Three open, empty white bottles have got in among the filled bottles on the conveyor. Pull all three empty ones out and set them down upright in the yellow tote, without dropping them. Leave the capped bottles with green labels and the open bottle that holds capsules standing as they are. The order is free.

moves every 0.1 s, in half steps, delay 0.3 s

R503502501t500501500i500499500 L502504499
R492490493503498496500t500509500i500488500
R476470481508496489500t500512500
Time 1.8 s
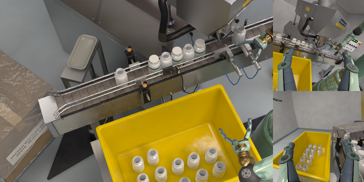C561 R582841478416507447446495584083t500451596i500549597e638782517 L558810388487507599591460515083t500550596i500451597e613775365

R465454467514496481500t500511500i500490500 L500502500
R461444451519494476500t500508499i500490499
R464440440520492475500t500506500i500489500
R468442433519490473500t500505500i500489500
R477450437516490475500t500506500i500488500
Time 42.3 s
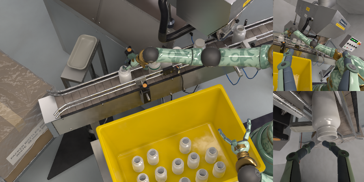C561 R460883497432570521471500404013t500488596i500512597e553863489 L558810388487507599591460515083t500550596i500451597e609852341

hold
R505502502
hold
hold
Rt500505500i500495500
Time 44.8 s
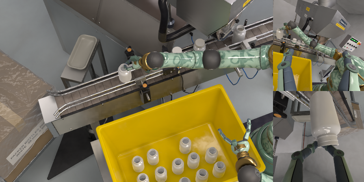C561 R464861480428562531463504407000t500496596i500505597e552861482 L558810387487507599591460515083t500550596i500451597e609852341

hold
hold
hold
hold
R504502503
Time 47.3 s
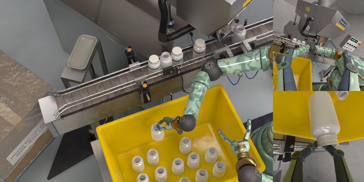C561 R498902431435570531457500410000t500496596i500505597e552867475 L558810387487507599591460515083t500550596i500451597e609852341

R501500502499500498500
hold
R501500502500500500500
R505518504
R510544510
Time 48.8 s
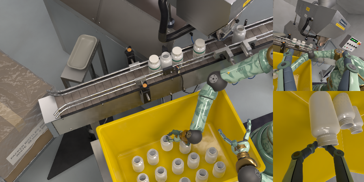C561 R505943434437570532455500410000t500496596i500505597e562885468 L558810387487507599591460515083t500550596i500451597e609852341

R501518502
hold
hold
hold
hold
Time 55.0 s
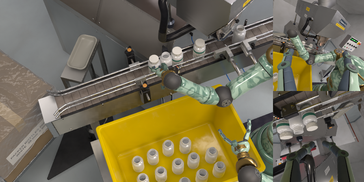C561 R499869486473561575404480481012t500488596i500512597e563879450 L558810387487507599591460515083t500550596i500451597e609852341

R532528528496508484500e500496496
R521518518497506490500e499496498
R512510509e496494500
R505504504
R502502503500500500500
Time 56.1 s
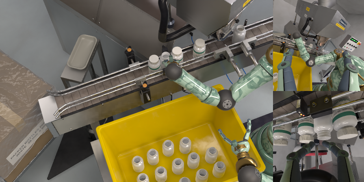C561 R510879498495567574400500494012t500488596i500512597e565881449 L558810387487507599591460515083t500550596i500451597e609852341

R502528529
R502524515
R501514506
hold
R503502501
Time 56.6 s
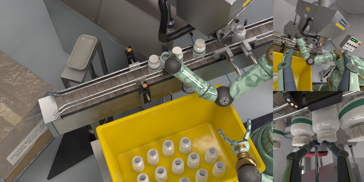C561 R510884508495567574400500494012t500488596i500512597e564884454 L558810387487507599591460515083t500550596i500451597e609852341

hold
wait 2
Rt500505500i500494500
hold
Rt500505500i500494500
Rt500505500i500494499
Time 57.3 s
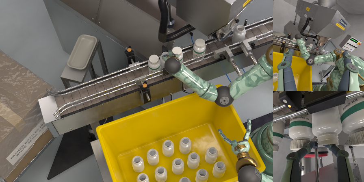C561 R510885509495567574400500494011t500489596i500511597e564884454 L558810387487507599591460515083t500550596i500451597e609852341

Rt500505500i500495499
Rt500503500i500498499
Rt500504498i500491496
Rt500507495i500485492
R503486501502500499500
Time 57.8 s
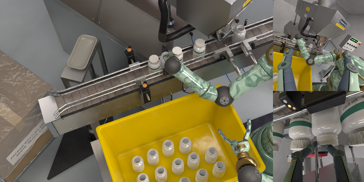C561 R510885509495567574400500494000t500495597i500506597e564884454 L558810387487507599591460515083t500550596i500451597e609852341

R503456498504500500500t500509495
R504432491512500505500t500509496i500488494
R506420483520500507500
R503418469522498506500
R492422452519496501500
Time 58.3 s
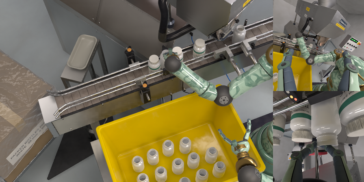C561 R510876508494563577400499493000t500495596i500504597e563881453 L558810387487507599591460515083t500550596i500451597e609852341

R479430438514494497500
R470436430510494492500
R463438425507494487500
R459442422504492486500
R462450427500492488500
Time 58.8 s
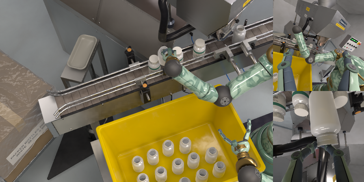C561 R506855493491551586401501489000t500495596i500504597e560871448 L558810387487507599591460515083t500550596i500451597e609852341

R465458437500494488500
R476468454500496491500
R493486479499498494500
hold
R505504504500498500500
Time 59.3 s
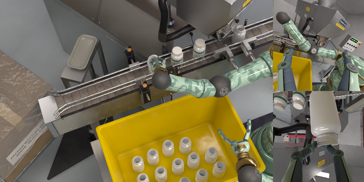C561 R495841474492550586402512484000t500495596i500504597e556846449 L558810387487507599591460515083t500550596i500451597e609852340

hold
hold
R498510485494492501500
R490518466488484502500
R485522456486478503500
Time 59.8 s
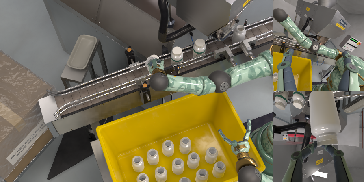C561 R494840474492550586402513483000t500495596i500504597e556844449 L558810387487507599591460515083t500550596i500451597e609852340

R481526449484474504500
R479532445482472505500
R480534447481472504500
R483532452483476503500
R488528461486480503500
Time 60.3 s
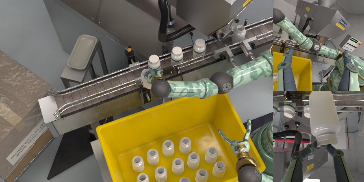C561 R488847460473561575408506461000t500495596i500504597e557842446 L558810387487507599591460515083t500550596i500451597e609852340

R496518481492488502500
R505508497497496502500
hold
hold
hold
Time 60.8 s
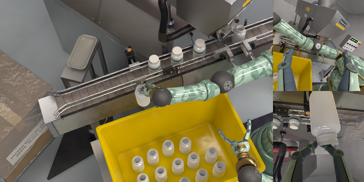C561 R483852450461567563415500448000t500495596i500504597e558840445 L558810387487507599591460515083t500550596i500451597e609852340

R507504508
R506508506500498500500
R505512504
R502516503500498500500e494474522
R501518502500498500500e493466529
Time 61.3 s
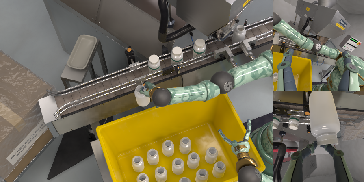C561 R483853450461567563415500447000t500495596i500504597e558841445 L558810387487507599591460515083t500550596i500451597e609852340

R503520501500496500500e494484515
R504520500498494501500e498494505
R506520499
R507528492500492500500e499486503
R502544478500486500500e506498483
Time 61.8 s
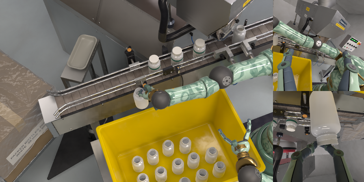C561 R481857449459567562417500445000t500495596i500504597e556836450 L558810387487507599591460515083t500550596i500451597e609852340

R499556469500480500500e508518468 Le493494504
R501562456500476500500e509534467
R500554463500482500500e503556477 Le490502506
R502542467498484501500e496572489
R508550466500482500500e499576494
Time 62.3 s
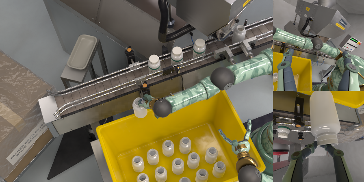C561 R480870441451567555426500433000t500495596i500504597e558838445 L558811387487507599591460515083t500550596i500451597e609852341

R515554469500484500500e503570501
R519558469500484500500e505568504
R521560468498482501500e507560508
R523556471498484501500e508546510
R522546481500488500500e505530509
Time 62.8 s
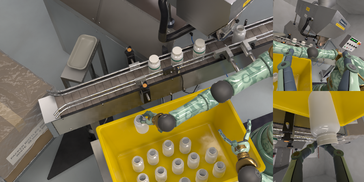C561 R480883430443567547437501423000t500495596i500504597e559859444 L558810387487507599591460515083t500550596i500451597e609852341

R517534489500490500500e503520505
R510518494e502504499
hold
hold
hold
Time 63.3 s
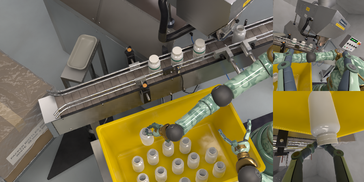C561 R484894424438567540446500416000t500495596i500504597e560870447 L558810387487507599591460515083t500550596i500451597e609852341

hold
hold
R506500506
hold
hold
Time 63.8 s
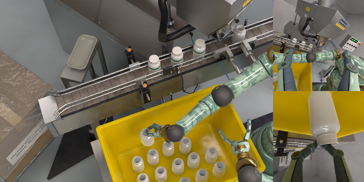C561 R484894424438567540446500416000t500495596i500504597e560869447 L558810387487507599591460515083t500550596i500451597e609852341

hold
R504498503
R501492497500498500500
R497480490500496500500
R496468481500494500500e495450482
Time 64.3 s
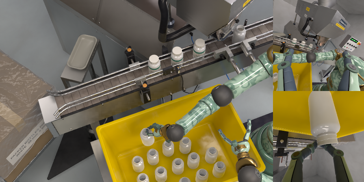C561 R484894424438567540446500416000t500495596i500504597e560870447 L558810387487507599591460515083t500550596i500451597e609852341

R501462472500490500500e493444483
R503462469500486500500e498448480
R508468466498484501500e497458483
R516480463498484501500e500474496
R524498469498482501500e489490513
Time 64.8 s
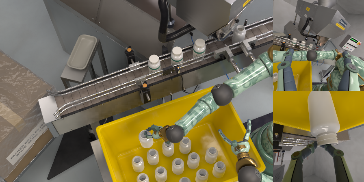C561 R483886417435567536453501412000t500495596i500504597e559860444 L558810387487507599591460515083t500550596i500451597e609852341

R529520477500482500500e486500528
R533540493500486500500e481496540
R536556507500490500500e480496543
R537570525e483498548
R536574540e485496547
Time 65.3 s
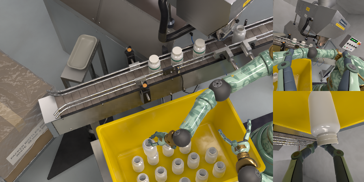C561 R489887408430567525467500406000t500495596i500504597e556858450 L558810387487507599591460515083t500550596i500451597e609852341

R531572551499502498500e487494542
R528564555499506498500e491492537
R526554554500508500500e492490527
R521540546500506500500e494494522
R513526532500504500500e496496514
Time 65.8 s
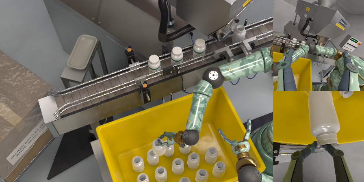C561 R497906419430567525467500406000t500495596i500504597e552857463 L558810387487507599591460515083t500550596i500451597e609852341

R506512515500504500500
hold
hold
hold
hold
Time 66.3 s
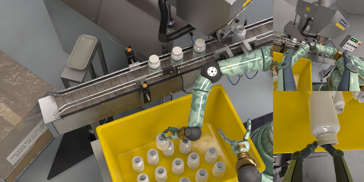C561 R500912426431567528463500407000t500495596i500504597e551856467 L558810387487507599591460515083t500550596i500451597e609852341

R500502500
hold
hold
hold
R526502518500506500500
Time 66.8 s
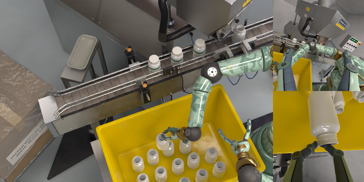C561 R500912425431567528463500407000t500495596i500504597e551857466 L558810387487507599591460515083t500550596i500451597e609852341

R551502534500512500500
R566504545498516501500
R577506551498518501500
R579506555500520500500e499492535
R579508555500522500500
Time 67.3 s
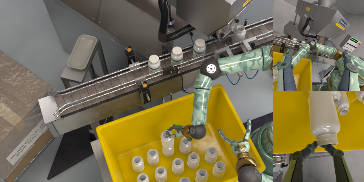C561 R509913431434567533456500410000t500495596i500504597e550856473 L558810387487507599591460515083t500550596i500451597e609852341

R579510552501524502500
R578512553500526500500
R574516550500526500500
R565522544500528500500e503510510
R543532529500528500500e500504491
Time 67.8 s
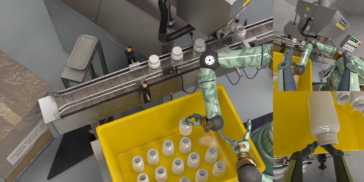C561 R531915446442567546437499422000t500495596i500504597e551858482 L558810387487507599591460515083t500550596i500451597e609852341

R518544513500524500500e501516481
R504566503500518500500e505534476
R502586499500512500500
R501594502500508500500
R501592502500506500500
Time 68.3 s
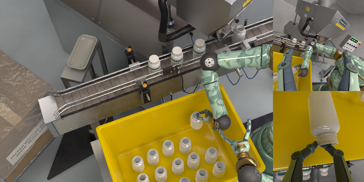C561 R541926453454567558421500438000t500495596i500504597e552864481 L558810387487507599591460515083t500550596i500451597e609852341

R500584500
R500570500
R501548502
R501530502
R501514502
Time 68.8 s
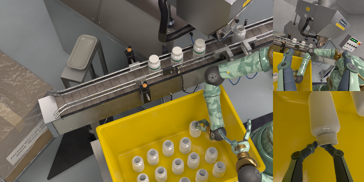C561 R541949453457567561418500442000t500495596i500504597e558879474 L558810387487507599591460515083t500550596i500451597e609852341

hold
R502502499
hold
Rt500507497i500490496
R501502502t500502499i500497499
Rt500499500i500501500
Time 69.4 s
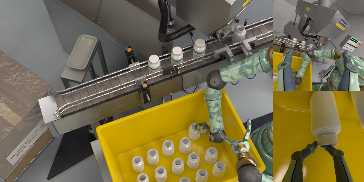C561 R541952453457567561418500442000t500495596i500504597e559881473 L558810387487507599591460515083t500550596i500451597e609852341

Rt500497500i500503500
Rt500495500i500505500
Rt500494500i500507500
Rt500496500i500505500
hold
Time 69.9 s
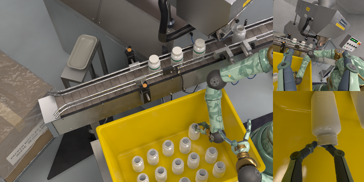C561 R541952453457567560419500442004t500492596i500507597e559881473 L558810387487507599591460515083t500550596i500451597e609852341

R501498502
R503482498500498500500
R506464494500496500500
R506446494500494500500
R508434493500492500500
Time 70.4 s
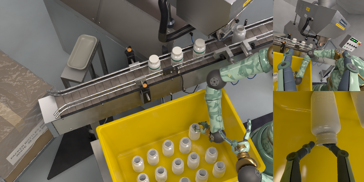C561 R541951453457567560419500441013t500488596i500512597e558880473 L558810387487507599591460515083t500550596i500451597e609852341

R508434493500492500500
R508442493500492500500
R505466497
hold
hold
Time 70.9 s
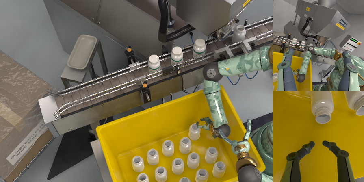C561 R543934450452567557423500436013t500488596i500512597e554871478 L558810387487507599591460515083t500550596i500451597e609852341

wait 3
R500504500
hold
R501502502
hold
hold
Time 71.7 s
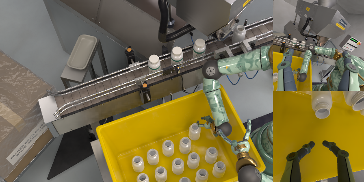C561 R543933450452567557424500436013t500488596i500512597e554871478 L558810387487507599591460515083t500550596i500451597e609852341

R493470495499488503500t500495500i500505499e490468503
R482438487499478503500t500483500i500517499e484444509
R476422486500476500500t500480500i500520500
R475414484500476500500
R479420487500476500500
R483430489500478500500
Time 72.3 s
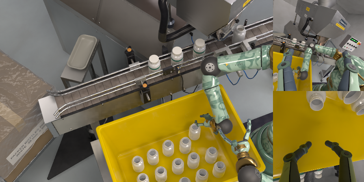C561 R539921448445567550433499426038t500474597i500524597e552862480 L558810387487507599591460515083t500550596i500451597e609852341

R488438491500486500500
R493448492500492500500e499458503
R497470495
R500490500
hold
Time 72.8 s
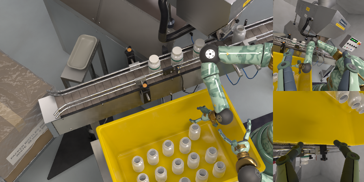C561 R534902444437567540446499416054t500467596i500532597e551849484 L558810387487507599591460515083t500550596i500451597e609852341

hold
hold
hold
hold
hold
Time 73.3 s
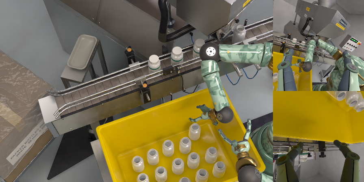C561 R534900444437567540446499416054t500467596i500532597e551848484 L558810387487507599591460515083t500550596i500451597e609852341

hold
hold
hold
hold
hold
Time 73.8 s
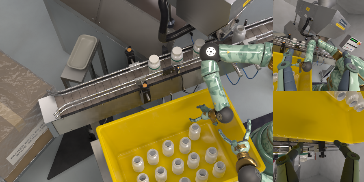C561 R534900444437567540446499416054t500467596i500532597e551848484 L558810387487507599591460515083t500550596i500451597e609852341

done
